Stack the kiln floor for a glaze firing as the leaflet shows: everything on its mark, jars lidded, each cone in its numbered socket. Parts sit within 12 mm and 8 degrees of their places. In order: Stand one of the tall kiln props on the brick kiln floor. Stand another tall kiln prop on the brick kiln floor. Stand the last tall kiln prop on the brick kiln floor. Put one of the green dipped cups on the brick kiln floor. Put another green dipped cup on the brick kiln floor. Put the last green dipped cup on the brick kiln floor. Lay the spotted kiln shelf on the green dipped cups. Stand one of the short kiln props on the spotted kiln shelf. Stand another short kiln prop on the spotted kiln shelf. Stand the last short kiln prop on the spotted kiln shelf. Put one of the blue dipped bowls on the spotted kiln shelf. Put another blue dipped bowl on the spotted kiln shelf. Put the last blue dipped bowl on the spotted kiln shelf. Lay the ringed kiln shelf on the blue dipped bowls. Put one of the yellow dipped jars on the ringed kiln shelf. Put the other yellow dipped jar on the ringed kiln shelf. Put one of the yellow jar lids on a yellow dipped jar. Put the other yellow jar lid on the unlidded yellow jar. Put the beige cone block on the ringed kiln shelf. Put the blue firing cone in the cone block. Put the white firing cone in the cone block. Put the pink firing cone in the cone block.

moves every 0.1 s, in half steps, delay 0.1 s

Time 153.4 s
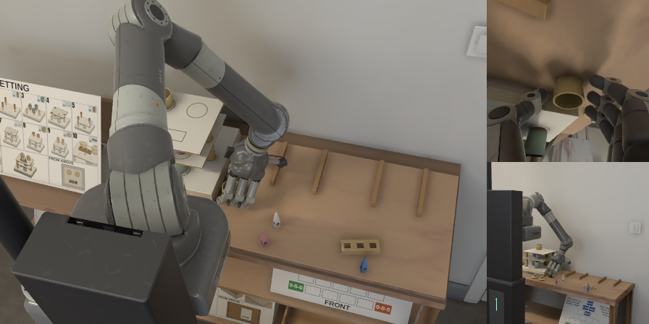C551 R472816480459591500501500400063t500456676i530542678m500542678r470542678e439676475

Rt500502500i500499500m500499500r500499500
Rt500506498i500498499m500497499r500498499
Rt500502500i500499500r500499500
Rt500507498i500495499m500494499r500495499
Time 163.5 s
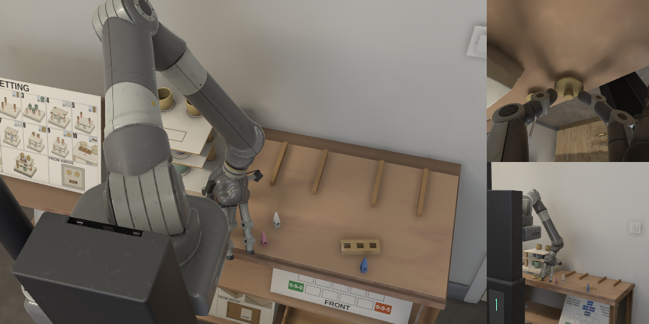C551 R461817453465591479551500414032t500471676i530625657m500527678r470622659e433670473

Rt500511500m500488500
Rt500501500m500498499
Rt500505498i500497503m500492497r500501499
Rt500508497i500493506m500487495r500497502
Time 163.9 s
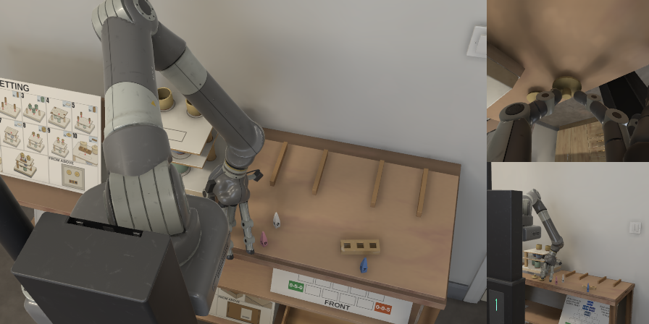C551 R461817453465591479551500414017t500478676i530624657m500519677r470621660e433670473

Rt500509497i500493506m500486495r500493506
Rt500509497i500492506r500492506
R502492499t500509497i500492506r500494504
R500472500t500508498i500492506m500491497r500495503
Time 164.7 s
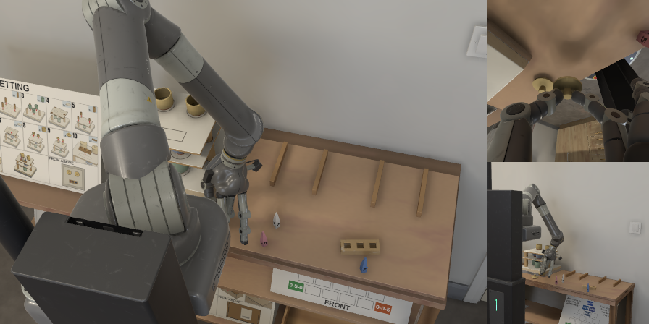C551 R461801453465592480551501414013t500480675i530606671m500516677r470605672e430656469

R496396505t500505498i500493504m500492497r500498501
R492396516498502501500t500506498i500493503m500491497r500497501
R485408537498506501500t500507497i500494503m500489496
R474424561498510501500t500508497m500488495r500496502
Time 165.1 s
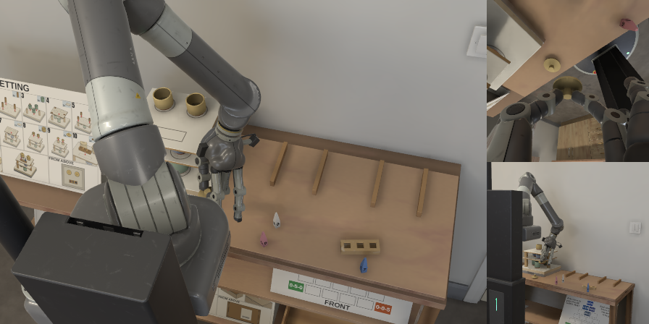C551 R460779457465592481549501413012t500480675i530597675m500515677r470601673e426637457

R467438579498512501500r500495502
R462452588498512501500t500509497m500488495r500495502
R460462592498512501500i500499500r500496502
R461468596498514501500e474508495
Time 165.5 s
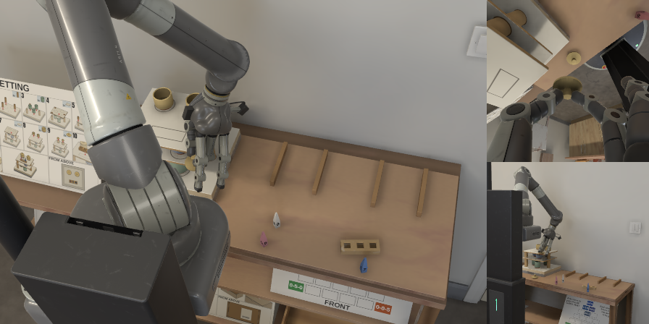C551 R451768476463591483540500408011t500481675i530595676m500515677r470596675e420632452

R459470598501514502500e474512500
R458472596501514502500
R460470595501514502500
R461472594501516502500
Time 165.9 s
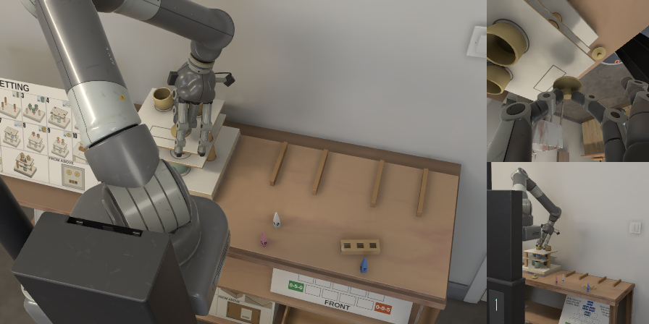C551 R442761497461591487530499405011t500481675i530594676m500515677r470596676e415635452

R460472595503516500500
R458474593503514500500
R461478586501512502500
R468482576501512502500
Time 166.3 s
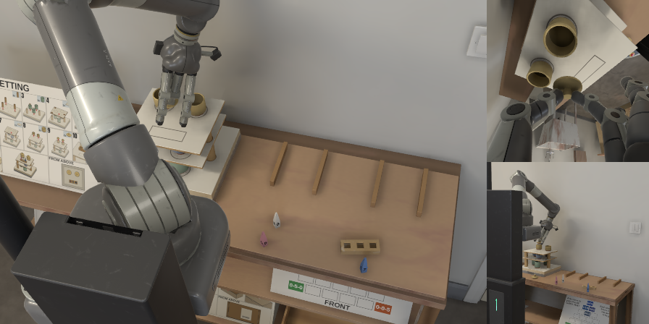C551 R433755517460591491520499402011t500481675i530594676m500515677r470596676e413640454

R475490560503510500500
R483500544503508500500
R490504526
Rt500507498m500490497r500499500
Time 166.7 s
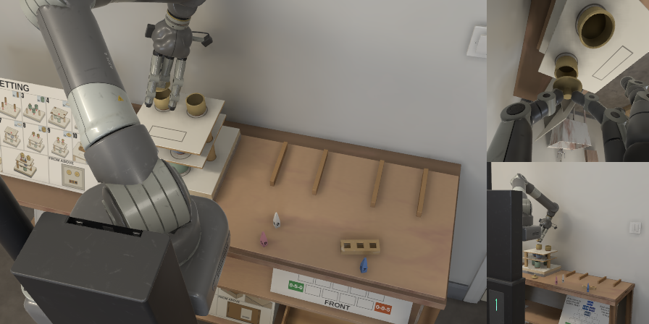C551 R428755528460591494514499401011t500481675i530594676m500515677r470596676e412645457

Rt500504499m500494499
R502500499t500503499i500503499m500496499r500502499
Ri500505498r500505498
R500510500i500506498m500495498r500506497
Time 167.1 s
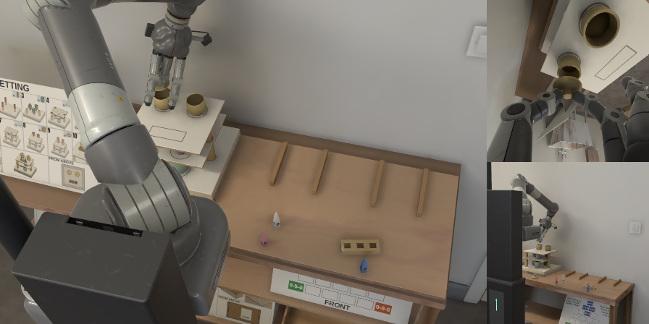C551 R428755528460591494514500401012t500480676i530597675m500516678r470597676e412645457

R499524496i500505498
R499532496500500503500
R499530498r500502499
R502526499
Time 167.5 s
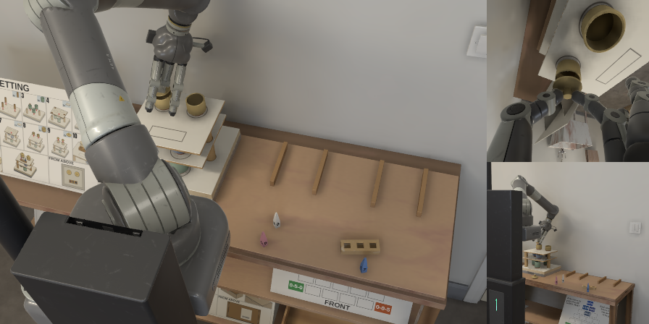C551 R428761527459591494514500401012t500480676i530601673m500516677r470601673e412648459

R499520498e494516505
R500512500t500502499m500497499
R500504500t500501500m500500501r500499500
Rt500498500m500502500
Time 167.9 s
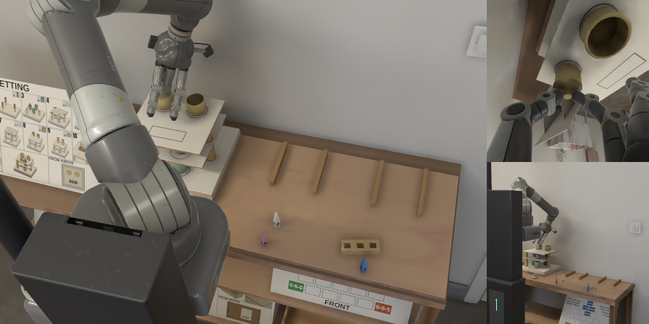C551 R428763527458591494514500401013t500480676i530601673m500516677r470601673e412650460

Rt500497500m500503500
Rt500496500m500505500
Rt500493500i500507496m500508501r500507496
Rt500493500i500515491m500509501r500515491
Rt500493500i500516489m500509501r500518489
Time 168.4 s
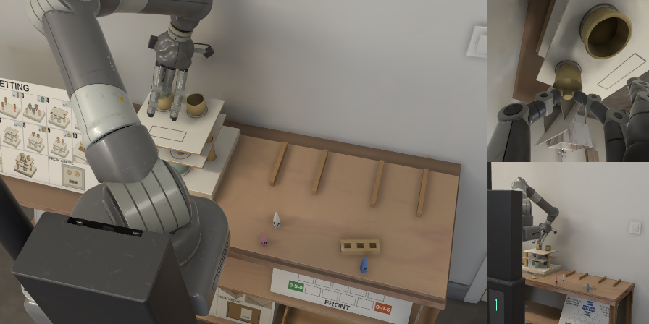C551 R428764527458591494514500401024t500474676i530608670m500521677r470607670e412650460

Rt500498500i500513491m500508501r500516489
Ri500508493r500510492
R500492500t500499500i500510492m500506501r500506495
R500472500t500499500m500501500
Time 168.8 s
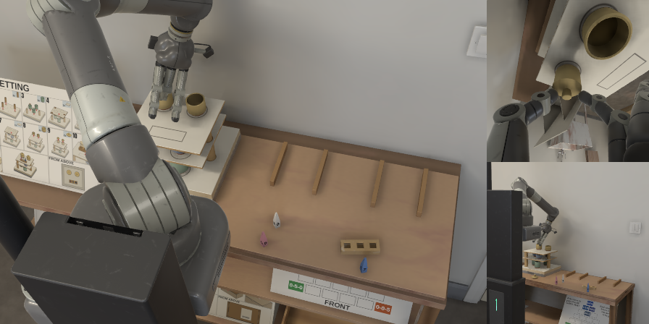C551 R428763527459591494514500401034t500471676i530619662m500529678r470623659e412649459

R503454490i500505496m500499500
R504444476500498500500i500502498m500497500
R512456453500494503500
R518484425498490504500i500501499
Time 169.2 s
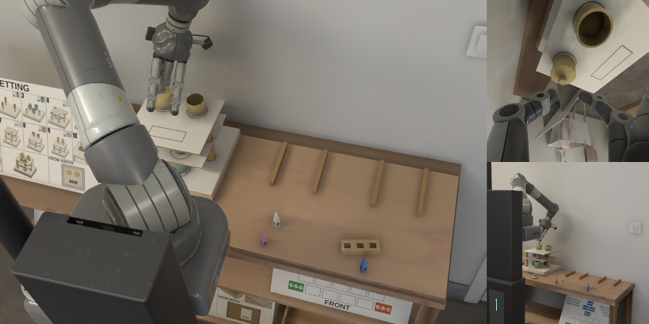C551 R429753522458591494516501401034t500470676i530623659m500528678r470624657e412640454

R523510409496488505500
R522526407498490507500
R523538409496490505500e508490497
R523542409496488505500e507498502
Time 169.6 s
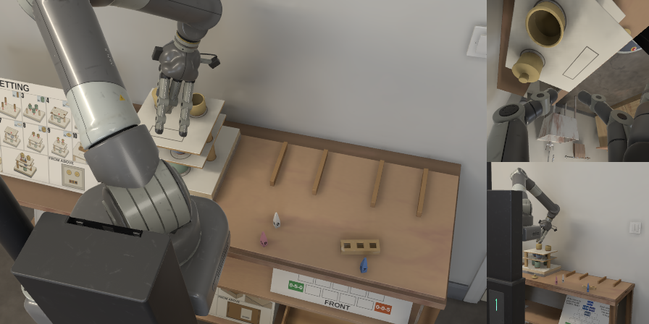C551 R435758502455589490524501403033t500470676i530623658m500527678r470624657e414634451

R521544410498488504500
R521544410498490504500
R522546412496490505500
R520552416496490505500
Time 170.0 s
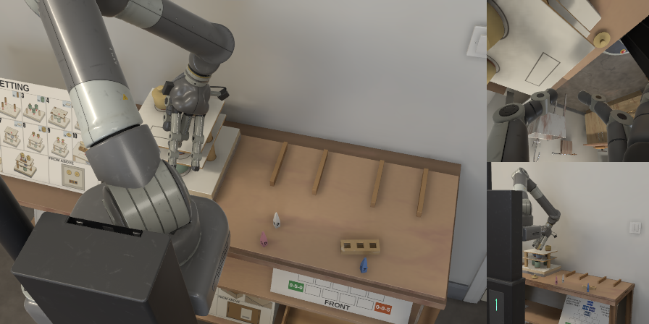C551 R439768481452587485532501405033t500470676i530623658m500527678r470624657e418635453

R520558421497492502500
R518562422497492502500
R515572435497492502500
R513584452498494501500
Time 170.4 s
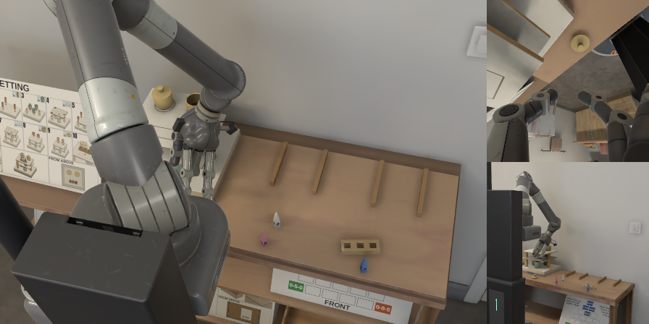C551 R443782465451585480538500407033t500470676i530623658m500527678r470624657e423643460

R508586471e509574541
R503580488500498500500e504574535
R500570497
R502554499
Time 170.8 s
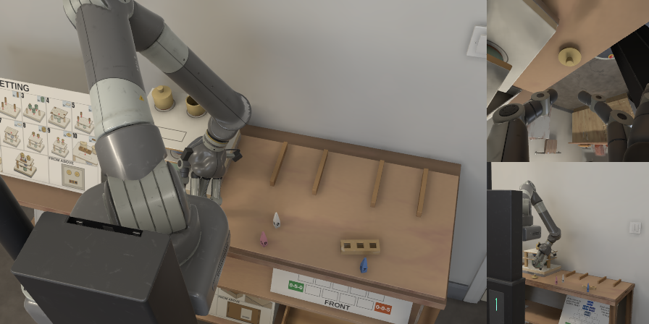C551 R444800461451584479540500408033t500470676i530623658m500527678r470624657e426659469

R502534499
hold
hold
hold
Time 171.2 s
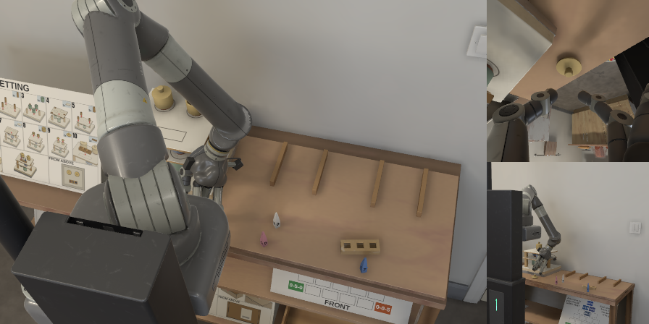C551 R444805461451585479539500408033t500470676i530623658m500527678r470624657e426662470

hold
R501520502
R498540501
R500546500
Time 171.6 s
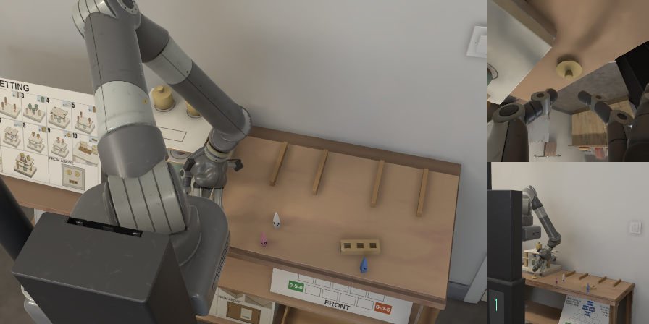C551 R444809461451585479539500408033t500470676i530623658m500527678r470624657e426666471

R500542500
R500534500
R502524499
R500512500
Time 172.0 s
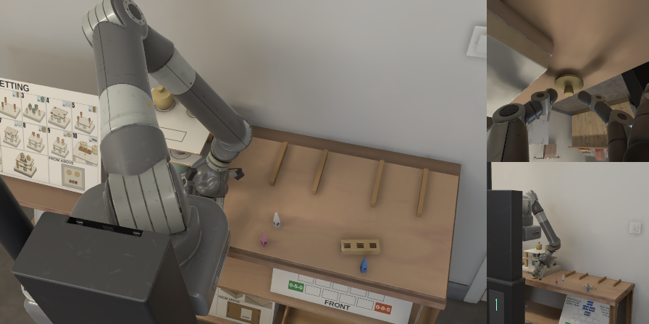C551 R444817461451584479540500408033t500470676i530623658m500527678r470624657e428673473

hold
hold
R500500500t500504500i500501499m500496500
Rt500512500m500488500
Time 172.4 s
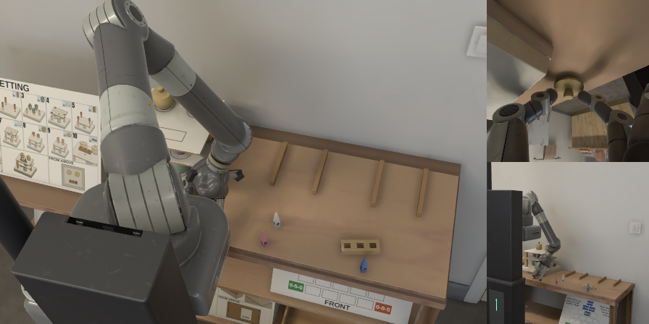C551 R444817461451585479539500408033t500471676i530623658m500527678r470624657e428674473

Rm500488500
Rt500505500m500495499
Rt500505499i500501499m500491497r500499501
Rt500507497i500497502m500488495r500496504
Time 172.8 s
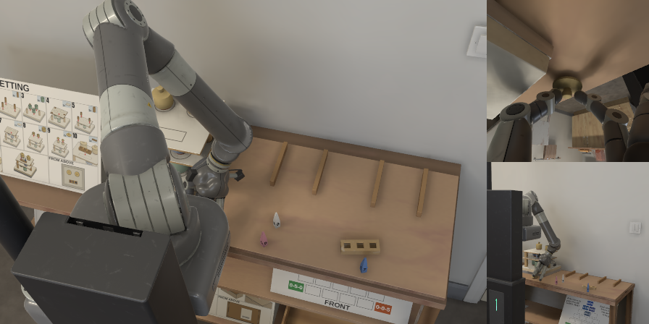C551 R444817461451585479539500408017t500479676i530622659m500519678r470624657e428673473

R500500500i500494505m500488496r500493506
R502484499t500508497i500494505m500490496r500491507
R502462499i500495504m500490497r500492506
R499442498t500504499i500496503m500495499r500492506e486450485
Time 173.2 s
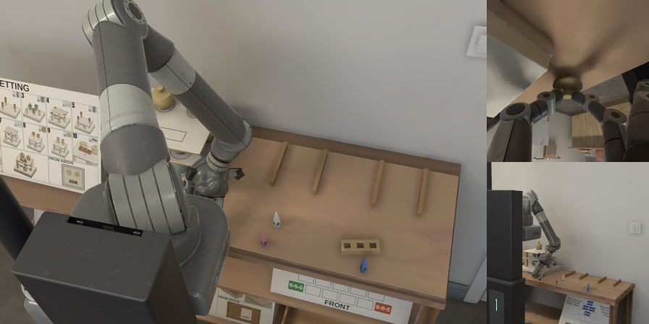C551 R444813461451585479539500408012t500480675i530614666m500516677r470615665e427669472

R500428500t500503499m500496499r500492505
R500416500t500504499r500493505
R501404502m500494498r500494504
R500400503t500506498i500498501m500492497r500493504
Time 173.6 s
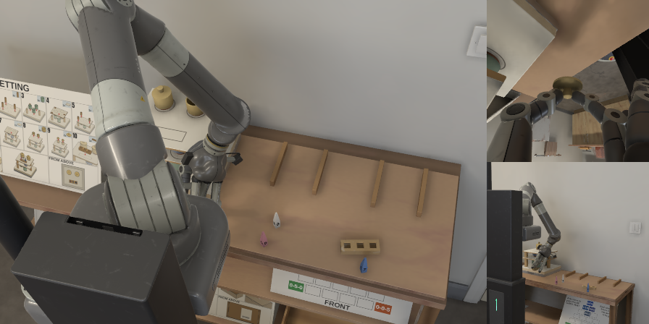C551 R444794461451585480539500408012t500480676i530611668m500516677r470607670e425653466

R500402510498502501500t500507497m500491496r500496502
R505410532498506501500t500508497i500498501m500489496r500497502e495434461
R509420554498510501500i500496503m500488495r500496502e498452468
R511434573498512501500t500508497i500494503
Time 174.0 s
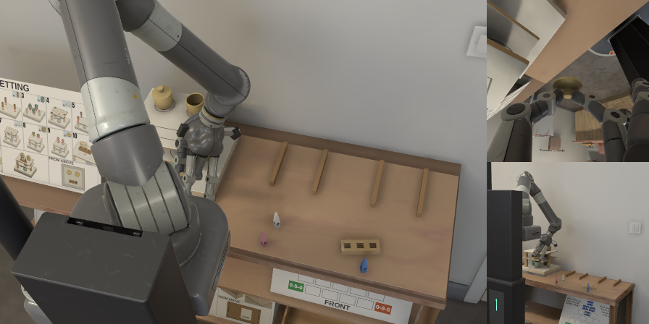C551 R445774468451585482534500406011t500481675i530609670m500516677r470602673e424637457

R512444584498514501500t500509497i500496503m500488495r500498501
R513454591498516501500i500499500r500498501
R512462594501518502500i500498501r500498501
R512466594501518502500i500502499
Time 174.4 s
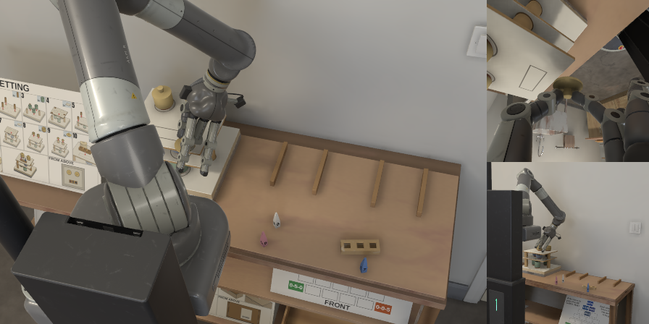C551 R448763487449585488523500403011t500481675i530602674m500515677r470599675e426635456

R514466593500518500500
R514468593500518500500
R513472591503518500500
R510478581503516500500e505522516
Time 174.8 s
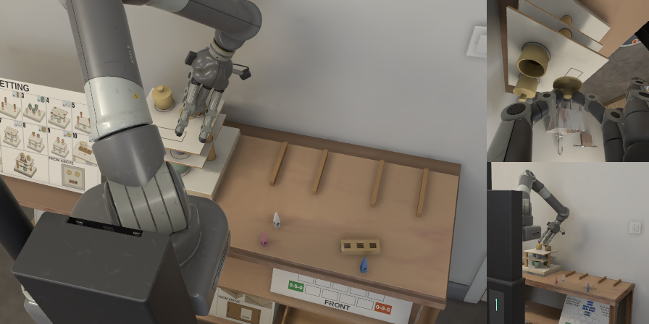C551 R450756508448585494510499400011t500481675i530606672m500516677r470598675e428638459

R509484567501514502500e504522515
R507494548503510500500
R506502534503508500500
R502502519t500507497m500490496r500499500
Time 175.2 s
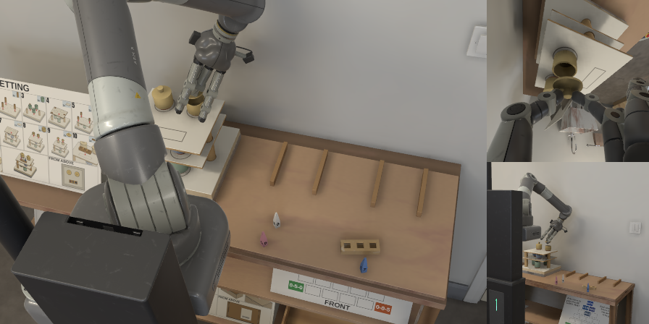C551 R452755520447585499502500400011t500481675i530606672m500516677r470598675e429643462

Rt500504498m500494498
Rt500503499i500504498m500496499r500500499
Ri500505497r500503498
R500502497r500504498
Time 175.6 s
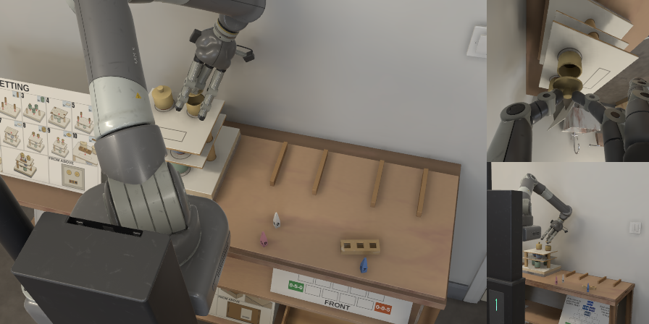C551 R452755521447585500501500400012t500480675i530608670m500516677r470597675e429643462

R498516497500500497500r500504498
R496530495499500496500
R496532495
R499528498i500501499m500495498r500502499
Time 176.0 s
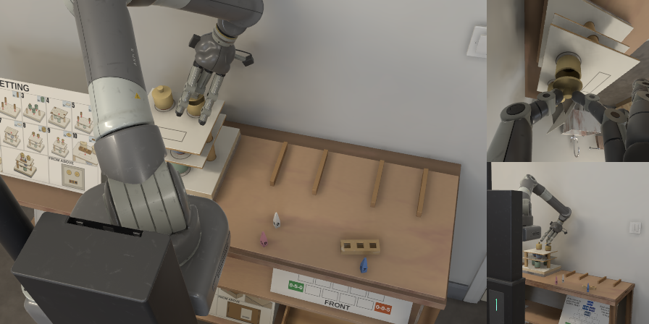C551 R451760520448586499501500400012t500480676i530610669m500516677r470601673e428645463

R502522499
R500516500t500503499m500496499
Rt500501500m500499500r500499500
Rt500499500i500500501m500501500
